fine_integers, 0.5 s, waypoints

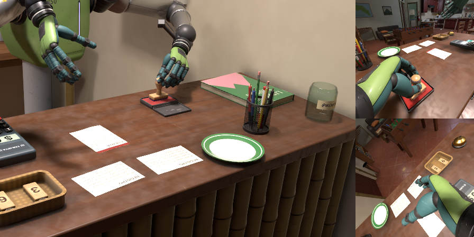R 542 -275 260, 61 59 -54, 43 -81 -40, 96, tips 15 -12 123, 21 106 124, 4 106 125, -13 107 122, -28 104 102. L 428 149 81, -14 -61 -78, -83 50 -25, 24, tips 16 -27 124, 21 -66 126, 4 -67 125, -12 -61 122, -27 -62 109. Camera 1474 -1067 644, -57 72 -40, 76 64 8
54188,-27496,25963,-23239,-3277,-10423,9600,1492,-1201,12307,2112,10563,12425,393,10631,12533,-1256,10666,12163,-2816,10434,10224,42769,14933,8099,11844,-23296,7122,2423,1551,-2741,12376,2082,-6636,12555,380,-6692,12549,-1243,-6092,12189,-2737,-6247,10908

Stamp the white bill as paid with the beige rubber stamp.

54186,-27498,25960,-23240,-3277,-10423,9600,1492,-1200,12307,2112,10562,12425,393,10631,12533,-1256,10666,12164,-2816,10434,10224,43199,13043,9793,11844,-23297,7121,959,1660,-3858,12104,2093,-5944,12351,412,-6106,12340,-1246,-6124,12192,-2742,-6235,10910
